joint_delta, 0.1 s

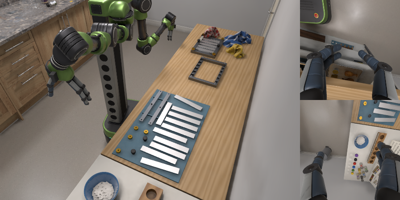R joints 83 108 12 -46 -116 -105, 95 -881 1341, 0 -1 -100, 100 0 0, 126, tips 0 -75 146, 12 74 147, -12 74 147. L joints 52 -4 131 -22 -93 -152, 274 533 855, 0 0 -100, 3 100 0, 41, tips 0 30 146, 12 -29 147, -12 -29 147. Torso joints 535. Base. Camera 524 -1404 1904, -16 70 -69, 97 22 0

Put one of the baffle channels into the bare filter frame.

R500500499500500500500 L500504504500492497501t500500500i500500500m500500500 T528
